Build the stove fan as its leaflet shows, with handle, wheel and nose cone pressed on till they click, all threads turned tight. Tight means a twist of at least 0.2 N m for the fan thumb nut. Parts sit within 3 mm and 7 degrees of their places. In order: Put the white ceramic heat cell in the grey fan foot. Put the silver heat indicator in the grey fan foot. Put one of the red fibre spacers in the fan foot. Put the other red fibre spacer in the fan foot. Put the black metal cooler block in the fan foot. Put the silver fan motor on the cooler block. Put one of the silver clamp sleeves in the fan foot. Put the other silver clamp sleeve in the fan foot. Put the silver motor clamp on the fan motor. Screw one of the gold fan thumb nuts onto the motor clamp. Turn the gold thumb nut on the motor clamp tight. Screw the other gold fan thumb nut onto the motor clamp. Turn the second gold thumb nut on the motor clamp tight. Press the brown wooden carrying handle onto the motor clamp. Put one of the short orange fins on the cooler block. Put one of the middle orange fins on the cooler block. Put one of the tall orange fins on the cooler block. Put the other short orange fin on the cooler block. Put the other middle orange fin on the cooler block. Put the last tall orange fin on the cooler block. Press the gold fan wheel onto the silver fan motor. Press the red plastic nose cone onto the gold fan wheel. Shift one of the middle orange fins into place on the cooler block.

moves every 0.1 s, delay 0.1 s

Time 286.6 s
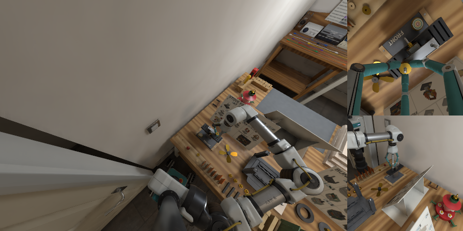C562 R587716322500600500565500576019t500484699i514508699m486508698e631638245

R498499500501574500500t500513495i481490492m517490493
R499498500500574500500t500515495i479489491m519489492e499493498
R499498500500574500500i478488491m521489492
R499498500500574500500t500515495
R499498500500575500500t500513496i480489492m519491493
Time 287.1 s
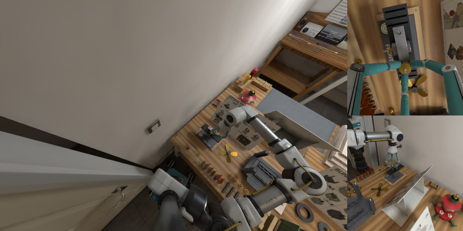C562 R587716322500600500596500471018t500484698i514508699m486507699e631635245

R499498500500575500500t500515495i478487491m521490492e499493498
R499498500500575500500
R499498500500574499500e498489498
R499499500500574499500m521490491
R499498500500574500500
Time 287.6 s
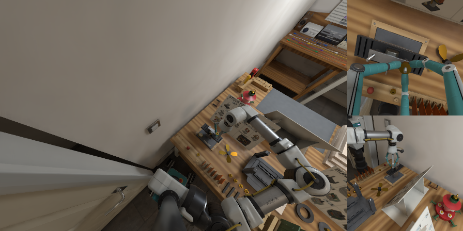C562 R587716322500600500532500405018t500484698i514508699m486507699e630632245

R499498500500574500500e498490498
R499498499501574500500
R499498499500574499500
R499498499500575500500
R499498499500575500500e496489500
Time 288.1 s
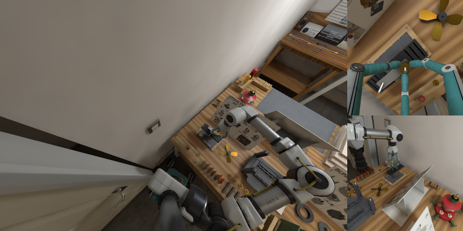C562 R587716322500600500433500425018t500484698i514508699m487507698e629628245

R499498499500575500500
R499498499500574500500
R499498499500574500500
R499498499500574500500e495487499
R498498499500572500500t500511497i483490493m516492494
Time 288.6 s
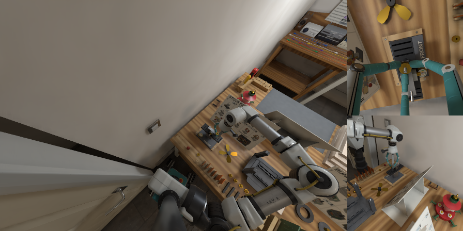C562 R587716322500600500402500522018t500484698i514508699m487508698e627623245

R498498499500559500500t500504499i494497498m505497498
R498498499500542500500t500499500i501500500m499500500
R498499499500524500500t500499500i501501500m499501500
Rt500498500i501501500m499501500
R499499500i501501500m499500500
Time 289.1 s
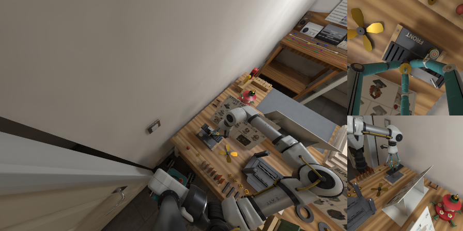C562 R587716322500600500438500578023t500482699i516509699m485509699e625619245

hold
hold
hold
R498499500500477499500
R498499500500453499500t500499500i502501500m499501500
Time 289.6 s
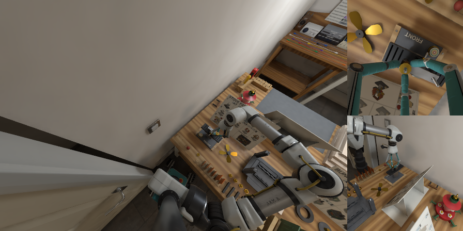C562 R587716322500600500435500576024t500481699i516510699m484509699e625620245

R498499499500435500500t500498500m498501500e506513499
R499499499500428500500t500498501
R499498500500426500500m499501501
R499499500500426500500
R499499500500426500500e505512499
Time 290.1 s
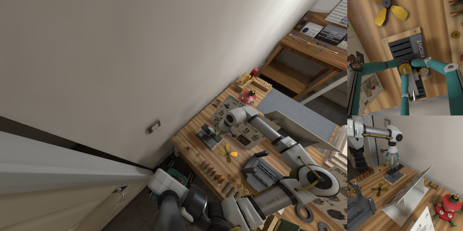C562 R587716322500600500401500488029t500479700i518511699m482510700e628625245

R499499499500426499500
R498498499500425499500t500499500
R497499500500425499500
R498499500500426500500
R499499500500426500500e504512499
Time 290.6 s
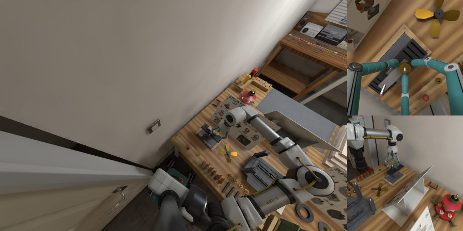C562 R587716322500600500462500408030t500478700i518511699m482510700e629630245

R499499500500426500500
R499499499500425500500
R498499500500425500500e503509499
R499499499500426500500
R499499499500426499500
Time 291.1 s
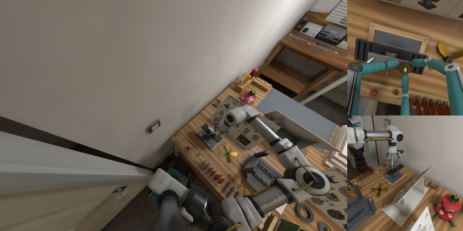C562 R587716322500600500562500422030t500478700i518511699m482510700e630634245

R498499499500426499500
R498499500500425500500e502507499
R498499500500425500500
R499498500500426500500
R499498500500426500500
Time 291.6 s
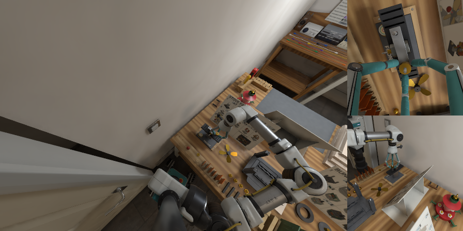C562 R587716322500600500599500516030t500478700i518511699m482510700e631637245

R499499500500426500500e502508500
R498499500500425500500
R498499499500425499500
R498499499500428499500t500503500i498499500m503498500
R499499500500442499500t500505500i496497500m505497500
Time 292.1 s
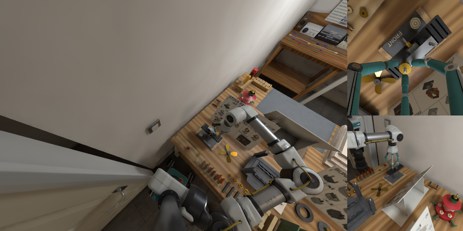C562 R588716322500600501535499594029t500479700i518511699m482510700e632640246

R499499500499458500500t500505500m505497500
R499499500500476500500t500505500i496498500m505497500e500500500
Rt500502499i498499499m503499499
Rt500508497i490494496m511495496
R498499500500499500500t500514494i482488492m520491491
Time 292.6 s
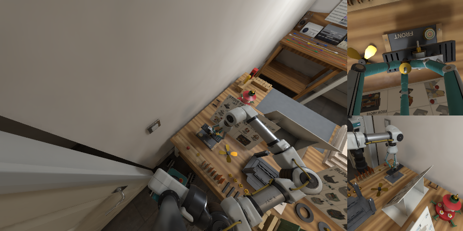C562 R588716322500600500498500600020t500483699i515509699m486507700e632641245

Rt500518493i477485490m525488489
Rt500517494m524489490
R498498500500513500500
R498498500500535500500m524490490
R498498500500556500500
R497498500500568500500e500495498
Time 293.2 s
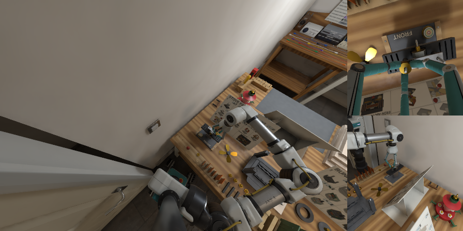C562 R587716322500600500519500598018t500485698i515508699m487507699e632640245

R497498500500573500500
R498498500500574500500
R498498501500574500500e499493498
R498498501500574500500
R498498501500575499500
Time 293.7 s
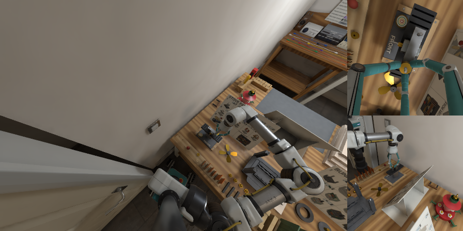C562 R587717322500600500594500535018t500485698i515508699m487507699e631637246

R499498501501575499500
R499498501501575499500e499493498
R499498501501575500500
R500498501501575500500t500516495m524490490e499491497
R500498501500575500500
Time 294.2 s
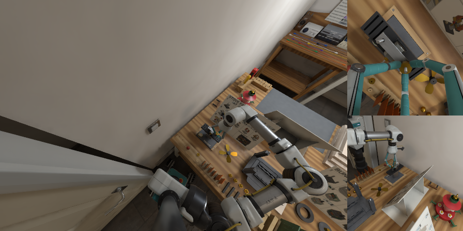C562 R587716322500600500576500435018t500485698i515508699m487507699e630634245

R500498500500575500500
R500498500500575500500e499492497
R500498500500575500500
R500498500500575499500
R500498499500575499500e497489499
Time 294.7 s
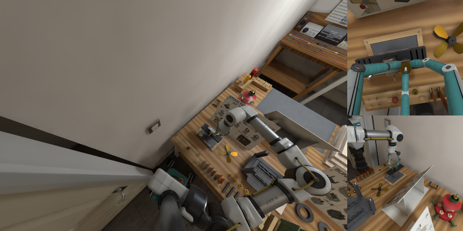C562 R587716322500600500481500402018t500485699i515508699m488507699e630631245

R500498499500574499500
R500498499500574500500
R500498498500574500500e497489498
R500498498500575500500i476488490
R499498498500575500500
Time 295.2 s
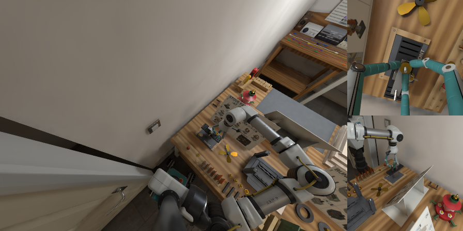C562 R587717322500600500402500479018t500485699i515508699m488508699e628626245

R499498498500575500500e495487499
R498498498500574500500
R498498498500566500500t500508498i488493496m512495496
R498498499500551500500t500499500i500499500m500499500
R498498499500533500500i501500500m499500500
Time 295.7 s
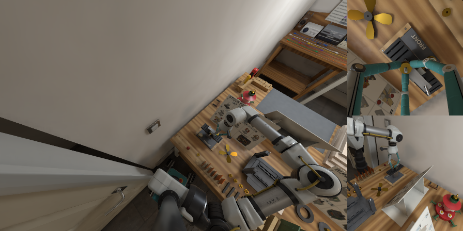C562 R587716322500600500423500564019t500484699i515508699m487508699e626621245

Rt500499500i501501500m499501500
R498499499500507500500t500499500i501501500m499501500
Rt500498500i502502500m498501500
Rt500498499m498501499
hold
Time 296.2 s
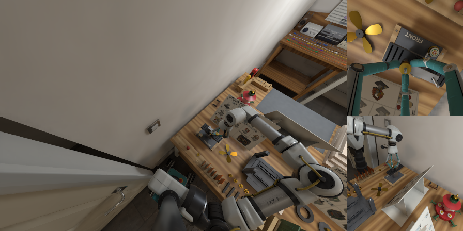C562 R587716322500600500439500579025t500481699i518510700m484509700e625620245

R499499500500496500500t500499500m498501500
R499499500500476499500t500499501
R499499500500454499500t500499501
R498499500500436500500e506511498
R499499500500429500500
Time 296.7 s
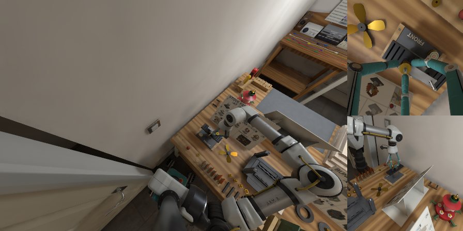C562 R587716322500600500412500548029t500479699i518511700m482510700e626622245

R499499500500426500500
R498499499500426499500t500499500m499500500
R498499499500426499500
R498498499500425499500e505513499
R499498500500425500500
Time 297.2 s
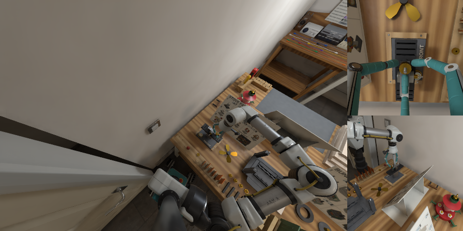C562 R587716322500600500410500457030t500478699i518511700m481510700e629628245

R499499500500425500500
R499499500500425500500e503510500
R498499500500425499500
R498499500500425499500
R498499499500426499500
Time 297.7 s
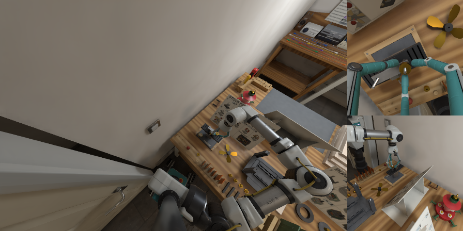C562 R587716322500600500494500400030t500478699i518511700m481510700e630632245

R499499499500426500500e504509497
R499499499500426500500
R499499499500425500500
R498499500500425500500
R499499501500425500500
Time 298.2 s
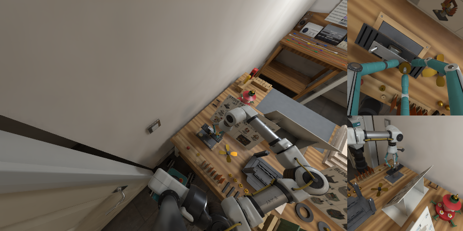C562 R588717322500600500584500446030t500478699i518511700m481510700e631636245

R499499500500425499500e501508500
R499499500500425499500
R498499499500425500500
R498498499499425500500e502508499
R498498499499426500500
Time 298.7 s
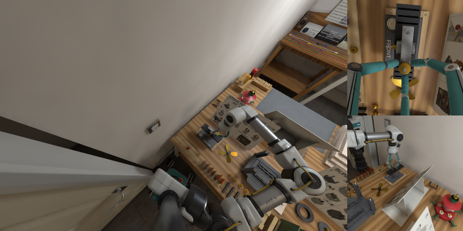C562 R587716322500600501588500548030t500478699i518511700m481510700e632639245

R499499500500426499500
R498499500500428500500t500502500i497498500m503499500e501505500
R499500500500441500500t500504500i496497500m505498500
R498499500500457500500t500504500i496497500
R498499500500476500500t500504500i495497500m504497500
